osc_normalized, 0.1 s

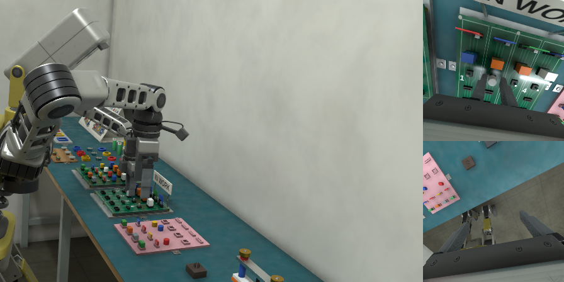R 321 -243 284, 0 0 -100, 0 -100 0, 110. L 380 364 43, 0 0 -100, 24 -97 0, 28. Base. Camera 133 -1406 695, 28 93 -24, 96 -26 12

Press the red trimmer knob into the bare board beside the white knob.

[0.000, 0.000, 0.000, 0.000, 0.000, 0.000, -1.00, 0.013, -0.062, 0.061, -0.002, 0.006, 0.000, 0.49, 0.000, 0.000, 0.000]
